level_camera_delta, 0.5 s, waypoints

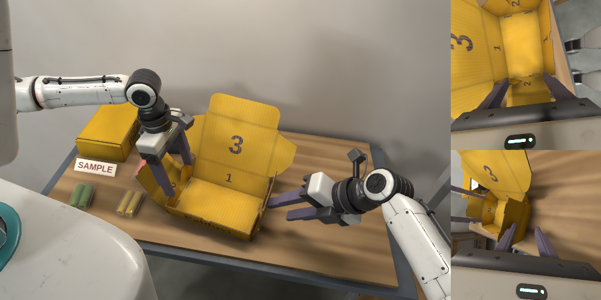R 157 621 430, -52 77 36, 79 60 -15, 50. L -93 622 525, 21 98 -3, -34 4 -94, 96. Base. Camera 1517, 3 71 71, 100 -4 0

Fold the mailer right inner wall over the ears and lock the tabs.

R491502505500500500500 L503523494491500503450 B500500500
